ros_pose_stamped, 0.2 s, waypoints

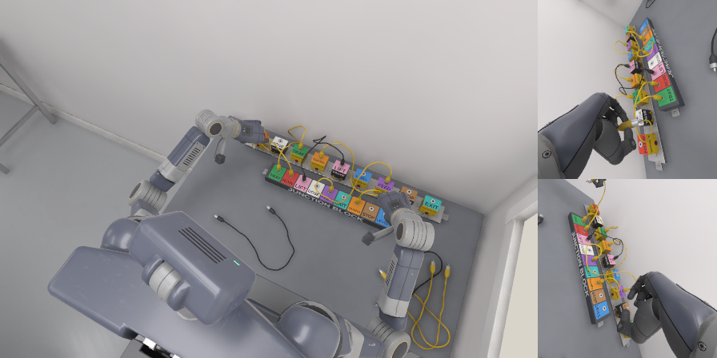R 523 -287 226, 23 -14 -96, 76 64 9, 10, tips 17 29 106, 17 65 108, 6 43 75, -10 40 66, -22 39 60. L 613 204 178, 40 15 -90, -39 92 -2, 2, tips 17 -34 106, 18 -58 108, 7 -45 63, -10 -43 56, -22 -42 51. Base. Camera -14 -200 1236, 42 24 -87, 45 -89 -3
right_pose: {position: {x: 0.5226, y: -0.2875, z: 0.2255}, orientation: {x: 0.422, y: 0.896, z: -0.014, w: 0.137}}
right_gripper: {position: 0.0101}
right_thumb: {thumb_x: 0.0174, thumb_y: 0.0292, thumb_z: 0.1063}
right_index: {index_x: 0.0174, index_y: 0.0652, index_z: 0.1078}
right_middle: {middle_x: 0.0063, middle_y: 0.0433, middle_z: 0.0745}
right_ring: {ring_x: -0.0100, ring_y: 0.0404, ring_z: 0.0661}
right_little: {little_x: -0.0216, little_y: 0.0389, little_z: 0.0598}
left_pose: {position: {x: 0.6130, y: 0.2036, z: 0.1775}, orientation: {x: -0.196, y: 0.956, z: 0.035, w: 0.217}}
left_gripper: {position: 0.0024}
left_thumb: {thumb_x: 0.0174, thumb_y: -0.0340, thumb_z: 0.1061}
left_index: {index_x: 0.0183, index_y: -0.0576, index_z: 0.1077}
left_middle: {middle_x: 0.0068, middle_y: -0.0451, middle_z: 0.0627}
left_ring: {ring_x: -0.0097, ring_y: -0.0428, ring_z: 0.0562}
left_little: {little_x: -0.0218, little_y: -0.0419, little_z: 0.0508}
base: {forward: 0.0000, left: 0.0000, turn_left: 0.000}

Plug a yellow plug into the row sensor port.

right_pose: {position: {x: 0.5227, y: -0.2880, z: 0.2260}, orientation: {x: 0.422, y: 0.896, z: -0.014, w: 0.137}}
right_gripper: {position: 0.0093}
right_thumb: {thumb_x: 0.0173, thumb_y: 0.0291, thumb_z: 0.1068}
right_index: {index_x: 0.0172, index_y: 0.0653, index_z: 0.1079}
right_middle: {middle_x: 0.0063, middle_y: 0.0434, middle_z: 0.0747}
right_ring: {ring_x: -0.0102, ring_y: 0.0405, ring_z: 0.0650}
right_little: {little_x: -0.0217, little_y: 0.0390, little_z: 0.0595}
left_pose: {position: {x: 0.6509, y: 0.2185, z: 0.1831}, orientation: {x: -0.217, y: 0.930, z: 0.055, w: 0.291}}
left_gripper: {position: 0.0000}
left_thumb: {thumb_x: 0.0204, thumb_y: -0.0530, thumb_z: 0.0951}
left_index: {index_x: 0.0223, index_y: -0.0406, index_z: 0.0966}
left_middle: {middle_x: 0.0068, middle_y: -0.0443, middle_z: 0.0634}
left_ring: {ring_x: -0.0099, ring_y: -0.0423, ring_z: 0.0561}
left_little: {little_x: -0.0214, little_y: -0.0419, little_z: 0.0507}
base: {forward: -0.0005, left: 0.0000, turn_left: 0.000}
